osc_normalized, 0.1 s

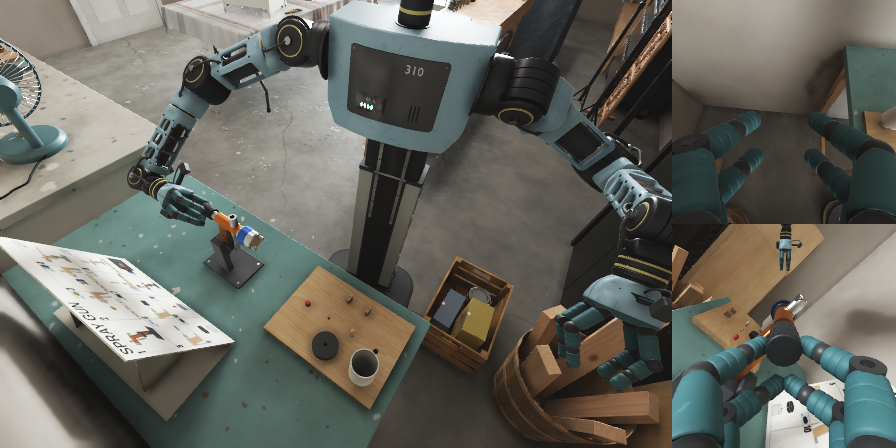R 398 -341 987, 18 98 1, 66 -13 74, 21, tips 18 -19 130, 19 19 131, -19 6 126, -19 -6 126. L 442 439 1092, 70 -6 -71, -9 -100 0, 39, tips 19 28 131, 19 -27 131, -19 -27 131, -19 27 131. Base. Camera 741 143 1559, -61 -24 -75, -41 91 4

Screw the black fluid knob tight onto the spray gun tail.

[-0.020, 0.006, -0.010, 0.059, 0.316, 0.000, 0.88, 0.000, 0.000, 0.000, 0.000, 0.000, 0.000, 0.000, 0.000, 0.000, 0.000, 0.000, 0.000, 0.000, 0.000, 0.000, 0.000, 0.000, 0.000, 0.31, 0.000, 0.000, 0.000, 0.000, 0.000, 0.000, 0.000, 0.000, 0.000, 0.000, 0.000, 0.000, 0.000, 0.000, 0.000]
